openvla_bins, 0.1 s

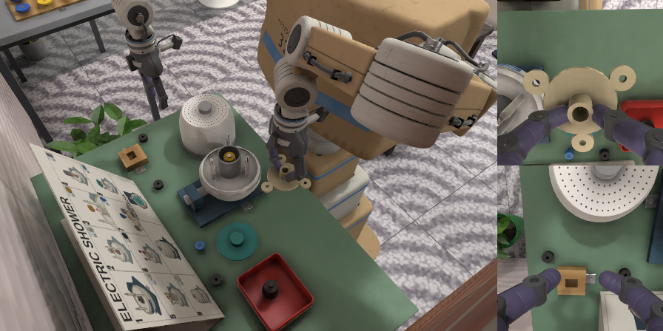R -218 -160 921, 0 59 81, 55 67 -49, 33, tips 0 -25 146, 0 24 147. L 72 11 797, 0 60 80, 58 65 -49, 14, tips 0 16 145, 0 -15 145. Base. Camera 831, 0 -60 -80

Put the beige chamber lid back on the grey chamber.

127 128 128 128 128 128 67 128 128 128 128 128 128 112 118 133 128 129 129 0 128 128 128 128 128 128 128 128 128
